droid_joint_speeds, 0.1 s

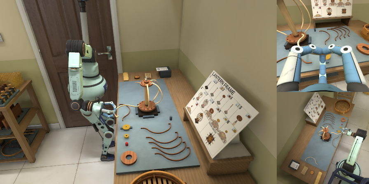R joints 91 58 105 95 80 -41, 206 -512 144, 96 -15 -23, -24 -83 -50, 4, tips 0 -9 131, 6 2 131, -13 7 132. Torso joints 307. Base. Camera 314 -1455 851, 4 85 -52, 100 -7 -5

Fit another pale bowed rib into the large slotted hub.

[-0.15, -0.99, 1.03, 0.34, -0.73, -0.74, 1.00, 0.000, 0.000, 0.000, 0.000, 0.000, 0.000, 0.000, 0.000, 0.000, 0.000, 0.000, 0.000, 0.00]
